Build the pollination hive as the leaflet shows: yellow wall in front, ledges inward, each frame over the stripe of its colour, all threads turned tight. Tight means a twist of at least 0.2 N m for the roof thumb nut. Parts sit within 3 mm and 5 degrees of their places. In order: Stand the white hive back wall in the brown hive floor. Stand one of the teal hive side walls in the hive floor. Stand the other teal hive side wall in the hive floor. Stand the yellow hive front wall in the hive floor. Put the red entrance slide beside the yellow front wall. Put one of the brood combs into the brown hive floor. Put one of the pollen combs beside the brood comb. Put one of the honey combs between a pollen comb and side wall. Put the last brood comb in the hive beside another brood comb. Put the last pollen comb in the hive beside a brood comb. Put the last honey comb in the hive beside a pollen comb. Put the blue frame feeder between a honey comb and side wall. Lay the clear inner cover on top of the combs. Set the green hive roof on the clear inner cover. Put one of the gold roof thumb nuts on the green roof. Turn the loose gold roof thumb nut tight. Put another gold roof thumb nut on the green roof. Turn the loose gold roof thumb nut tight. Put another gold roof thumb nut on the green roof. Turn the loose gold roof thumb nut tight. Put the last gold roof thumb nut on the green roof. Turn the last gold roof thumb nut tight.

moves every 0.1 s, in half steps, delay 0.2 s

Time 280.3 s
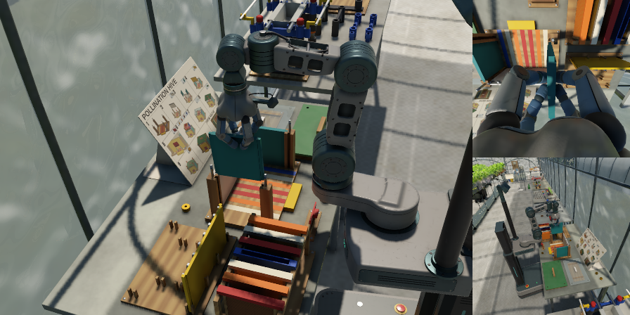C539 R494690506500600500410500456018t500482655i518500656m500518656r482500656e564634495

hold
R500498500
hold
R496500495
R494500491499500498500
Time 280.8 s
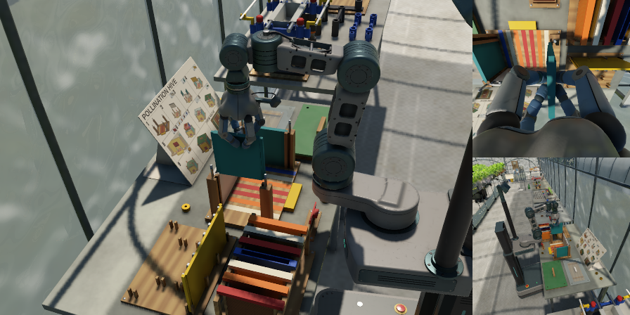C539 R494690506500600500410500456018t500481655i518500656m500518656r482500656e565634495

R494502490
R494502490498500496500
R494502491
R495504493499502498500
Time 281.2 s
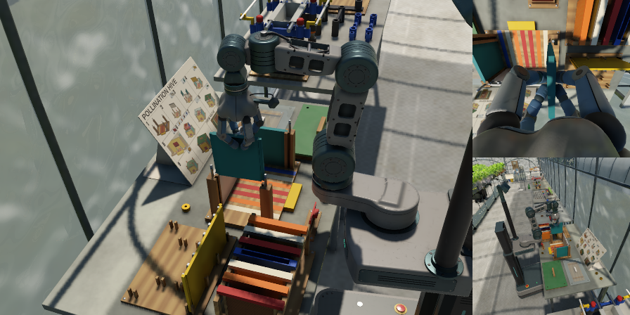C539 R493691504501600500410501456018t500481655i518500656m500518656r482500656e563633494

R496506495
R497508499
R496510502
R494510502
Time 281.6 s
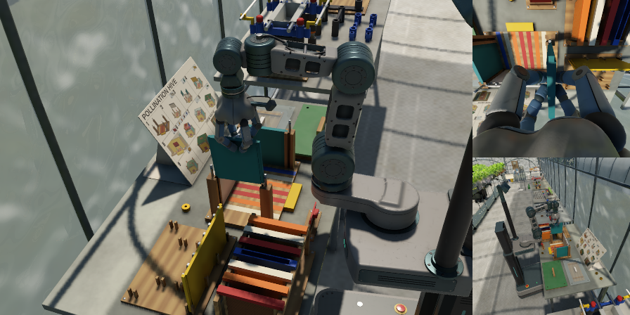C539 R492692503503600500410503457018t500481655i518500656m500518656r482500656e561633493

R496508502
R500510500
R504510498
R506508498501500502500
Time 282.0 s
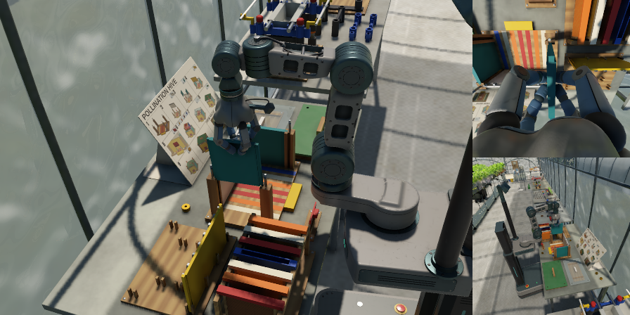C539 R491694503503600499410503457018t500481655i518500656m500518656r482500656e561633493

R504506498502500504500
R503504501
hold
hold
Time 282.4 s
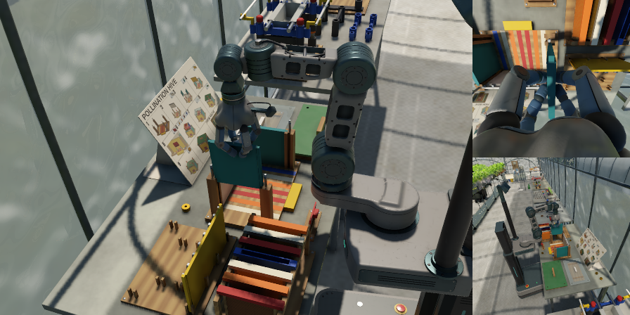C539 R492696503501600500410501457018t500481655i518500656m500518656r482500656e563634493

hold
R504516498
R506536498501500502500
R504560500
